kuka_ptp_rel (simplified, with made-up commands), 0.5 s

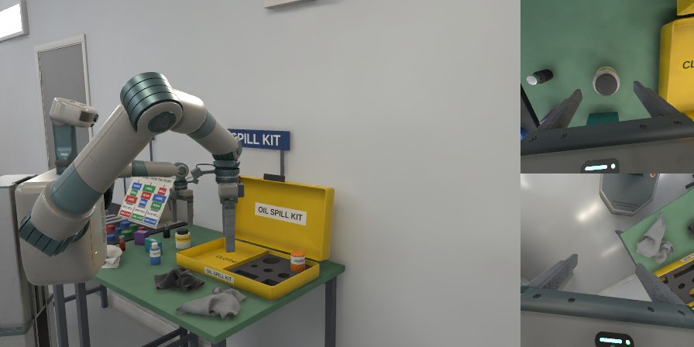R joints 140 26 -129 114 -51 66 -116, 505 -133 322, 0 0 -100, 0 100 0, 128. L joints 78 101 -85 85 93 -84 23, 334 795 127, 0 0 -100, 64 -76 0, 113. Torso joints 735. Base. Camera 436 -1297 697, 13 98 -16, 99 -14 -1

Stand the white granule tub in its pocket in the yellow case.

L: PTP_REL {A1 -3.68, A2 -1.87, A3 -5.59, A4 -1.56, A5 1.55, A6 8.91, A7 -0.23}
L: GRIP(101.9)
